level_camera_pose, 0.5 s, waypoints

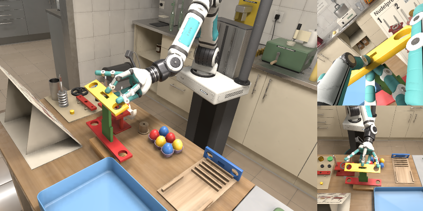R -126 395 698, -82 27 -51, 21 96 17, 9, tips 0 -12 147, 100 -32 140, 7 10 147, -7 10 146, -89 -29 145. Base. Camera 657, 5 52 85, 100 -9 0
R468599425418527449521596517009t500500500i500500500m500500500r500500500l500500500 B500500500

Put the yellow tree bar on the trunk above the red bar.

R469600426417519448515598512000t500516491i501500499m497486492r502488494
